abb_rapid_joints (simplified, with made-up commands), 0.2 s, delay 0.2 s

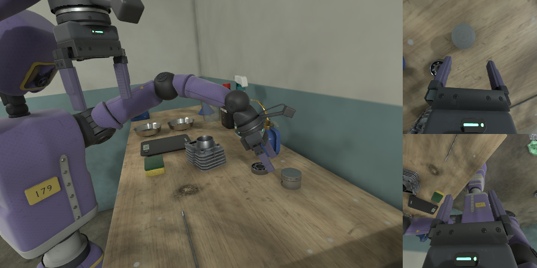R joints 157 -10 -137 39 -15 111 -143, 352 13 311, 0 0 -100, 0 -100 0, 68. L joints -48 137 31 66 120 -46 16, 520 332 79, 47 6 -88, 14 -99 0, 68. Torso joints 297. Camera 634 -180 345, -50 80 -33, 86 50 -10
T_ROB_R: MoveAbsJ [156.5,-10.1,-136.9,39.2,-14.7,110.9,-143.1], v10, fine, tool0;
T_ROB_R: g_MoveTo 68.0;
T_ROB_L: MoveAbsJ [-47.9,137.4,31.2,65.9,119.9,-46.2,16.5], v10, fine, tool0;
T_ROB_L: g_MoveTo 68.0;
Set_torso [297.2];

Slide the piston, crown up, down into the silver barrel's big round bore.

T_ROB_L: MoveAbsJ [-49.1,138.3,31.0,64.0,119.4,-44.3,18.3], v40, fine, tool0;
